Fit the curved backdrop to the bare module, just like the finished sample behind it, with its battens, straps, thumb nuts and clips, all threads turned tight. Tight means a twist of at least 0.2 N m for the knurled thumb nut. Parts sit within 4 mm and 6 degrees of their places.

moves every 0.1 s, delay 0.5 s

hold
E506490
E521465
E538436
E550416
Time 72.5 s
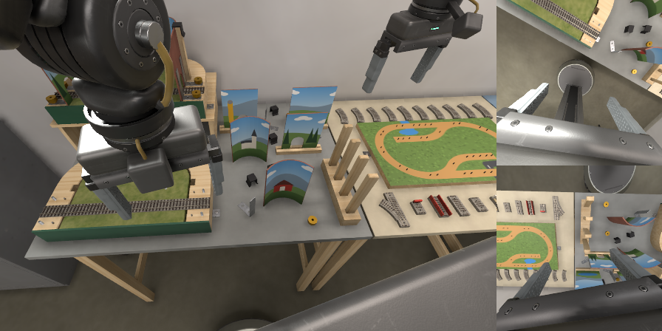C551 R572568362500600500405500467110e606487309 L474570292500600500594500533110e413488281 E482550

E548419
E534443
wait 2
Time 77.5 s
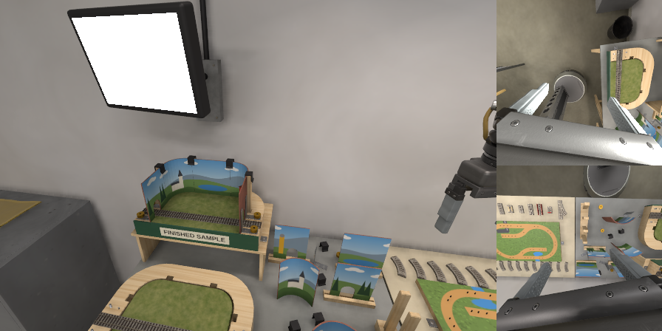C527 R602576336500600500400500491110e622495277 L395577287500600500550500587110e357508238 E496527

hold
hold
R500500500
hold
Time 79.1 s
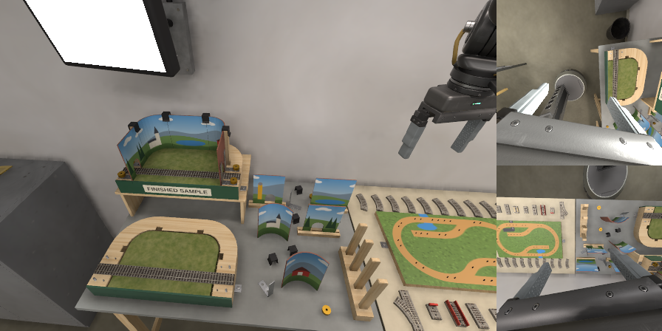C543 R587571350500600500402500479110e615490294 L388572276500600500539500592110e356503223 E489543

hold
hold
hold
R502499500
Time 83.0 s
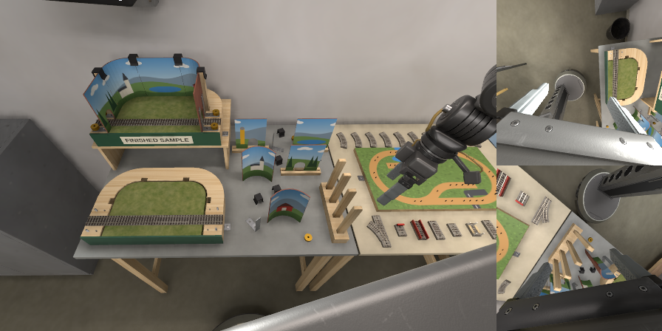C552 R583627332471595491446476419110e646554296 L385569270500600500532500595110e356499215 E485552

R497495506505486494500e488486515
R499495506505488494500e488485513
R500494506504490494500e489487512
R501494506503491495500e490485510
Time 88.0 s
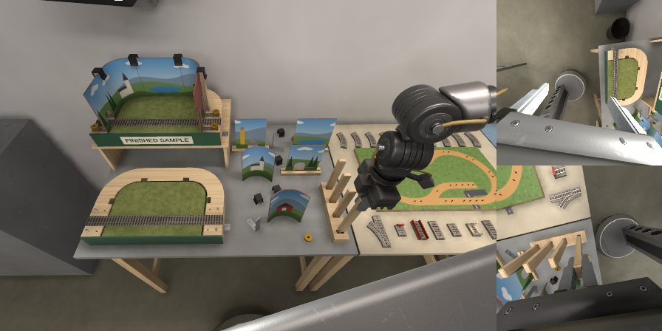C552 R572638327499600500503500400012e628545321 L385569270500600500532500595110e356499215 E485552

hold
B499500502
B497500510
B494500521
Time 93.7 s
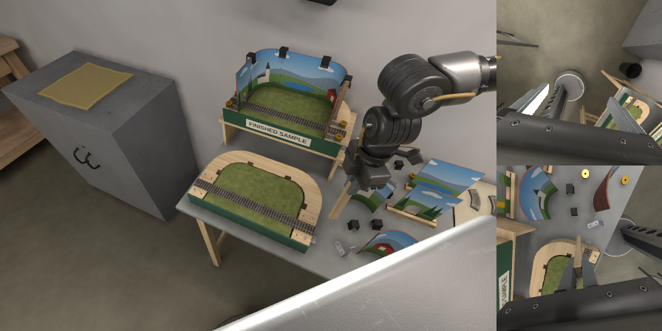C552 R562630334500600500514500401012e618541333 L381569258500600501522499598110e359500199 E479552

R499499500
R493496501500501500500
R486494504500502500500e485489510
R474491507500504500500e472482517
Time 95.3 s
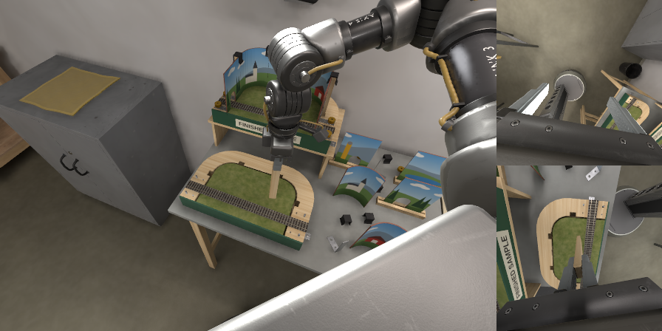C552 R514627350500600499492499400012e573532354 L380569254500600501519499598110e360500195 E477552

R492504551501509501500
R502504544501507500500
R507505535501505500500
R508508523501503500500
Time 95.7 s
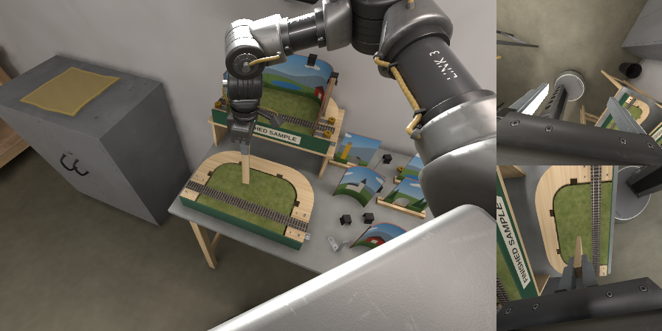C552 R494629366500600499477499403012e551535355 L381569254500600501519499598110e360500195 E477552

R506509512501502500500
R503506505
hold
hold
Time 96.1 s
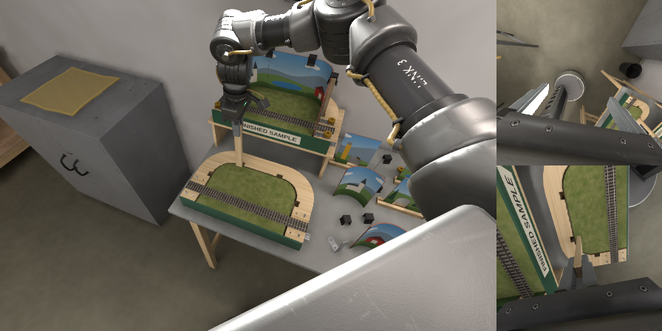C552 R490631385500600499466499406012e539539354 L380569254500600501519499598110e360500195 E477552

hold
R501501500
R500504500
R500506499
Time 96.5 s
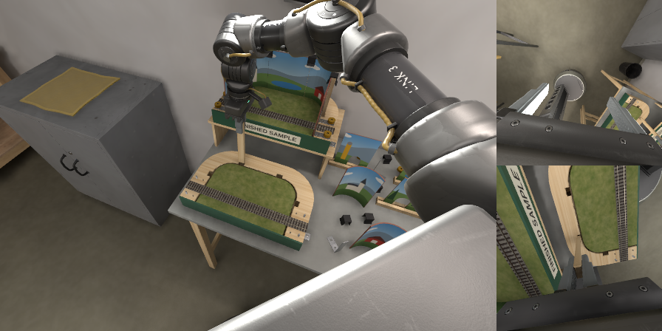C552 R491634390499600500464500407012e537542354 L380569254500600501519499598110e360500195 E477552

R500506499
R500505500
R500505500
R500506500
R500506500
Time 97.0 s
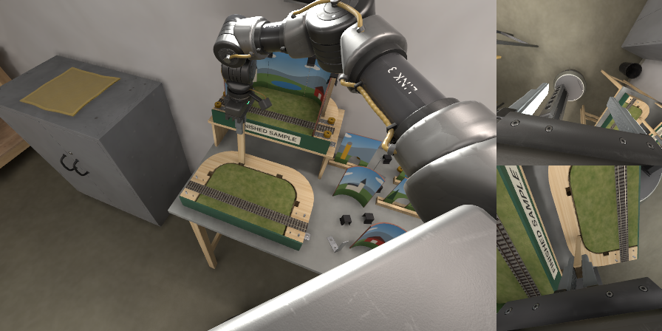C552 R491635390500600500464500407012e537543354 L380569254500600501519499598110e360500195 E477552

R501506500500501500500
R501506500
R500506500
R500505500
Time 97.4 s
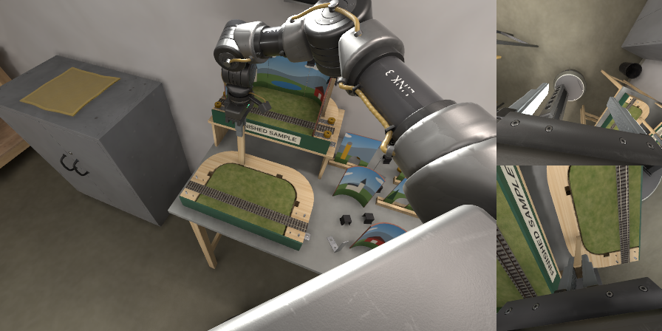C552 R491637390500600500464500407012e536544354 L380569254500600501519499598110e360500195 E477552

R500505500
R500505500
R500506499
R500506499
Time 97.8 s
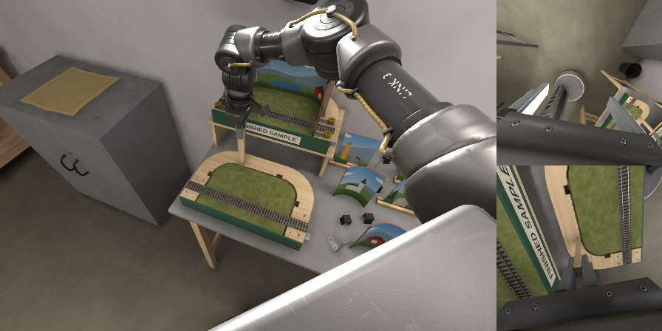C552 R492640390499600500463500407012e536546354 L380569254500600501519499598110e360500195 E477552

R500506500
R500505500
R500506500
R500506500
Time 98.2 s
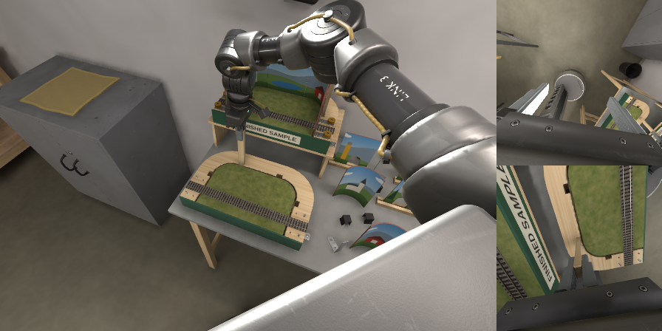C552 R491642390500600500463500407012e536548354 L380569254500600501519499598110e360500195 E477552

R500506500
R500505500
R501505499
hold
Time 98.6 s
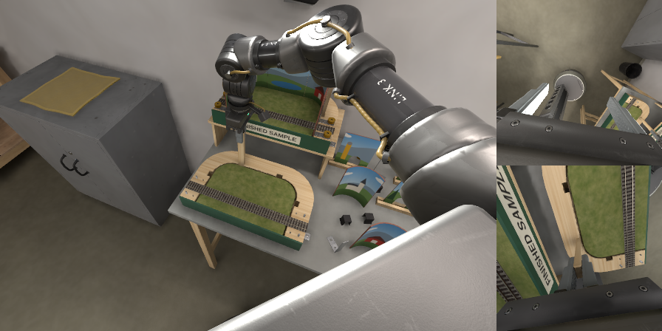C552 R491645390499600500463500407012e535550354 L380569254500600501519499598110e360500195 E477552

R501502500
hold
R500502500
R500502500500500500515
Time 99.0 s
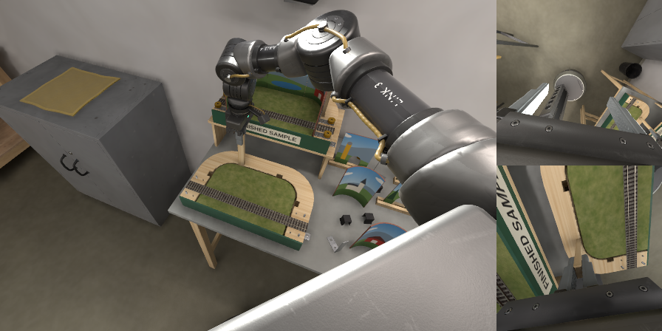C552 R491647390500600500463500407012e535552354 L380569254500600501519499598110e360500195 E477552

R500501500
hold
hold
R500499500
hold
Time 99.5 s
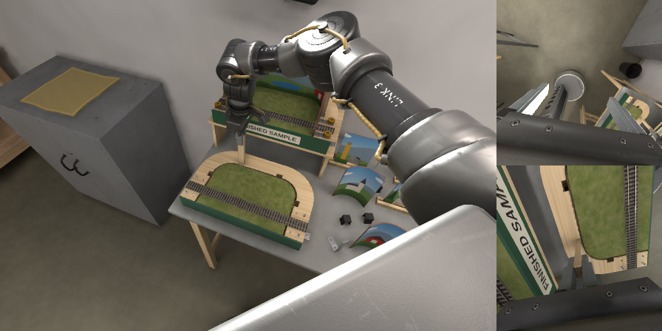C552 R491647390499600500463500407012e535552354 L380569254500600501519499598110e360500195 E477552

hold
hold
hold
hold
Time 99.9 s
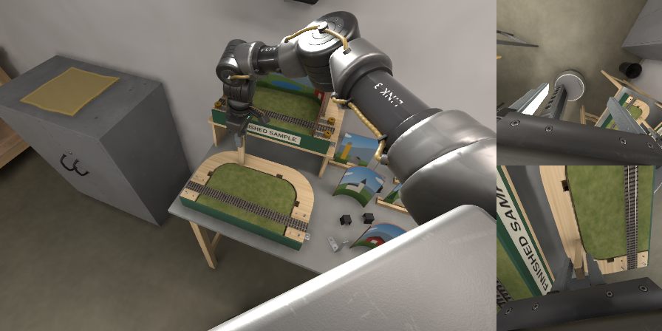C552 R491648390499600500463500407027e535552354 L380569253500600501519499598110e360500195 E477552

hold
hold
hold
R501493500
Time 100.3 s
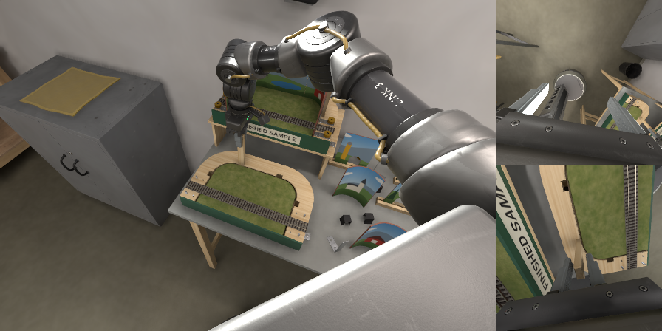C552 R491648390499600500463500407027e535552354 L380569254500600501519499598110e360500195 E477552

R501485500
R500474500
R500469498
R502471492500497500500
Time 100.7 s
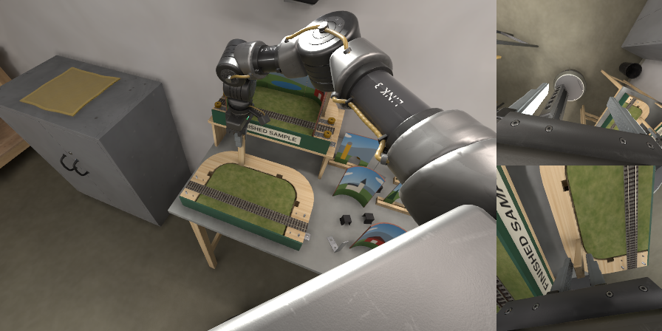C552 R491648390499600500463500407027e535552354 L380569254500600501519499598110e360500195 E477552

R504480485500492500500
R507491473499486500500
R511499463499481500508
R517504453500476500500e531491502
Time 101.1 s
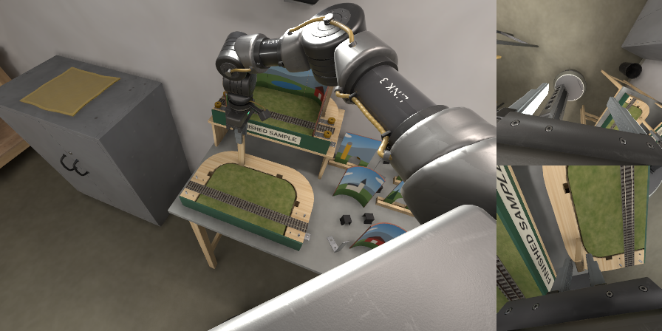C552 R492642390499600500463500407027e536548354 L380569254500600501519499598110e360500195 E477552

R523504446500472500500e534491501
R529505444499470500500e535494500
R535505447499470500500e536497499
R542506454500470499500e539498498
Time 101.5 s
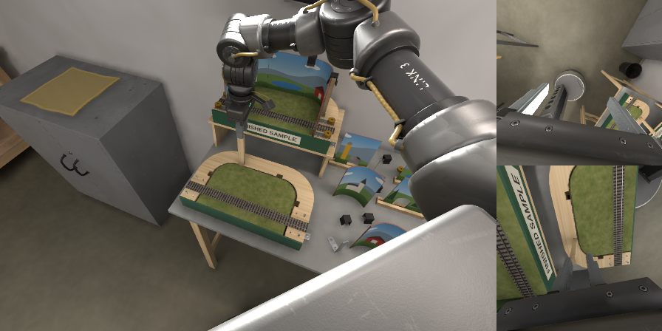C552 R493633384499600500473500404027e543541355 L380570254500600501519499598110e360500195 E477552

R549506461499469499500e543499496
R555506472499470500500e550501492
R560506481499470500500e556501488
R562506492500470500500
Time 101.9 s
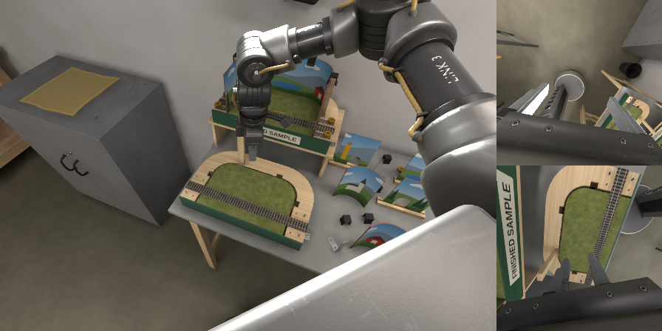C552 R502635363499600500512500401035e557538356 L380570254500600501519499598110e360500195 E477552

R562506501500469500500e563510477
R561506509500470499500e564516472
R561505515500470499500e559514468
R560505521500469499500e550509468
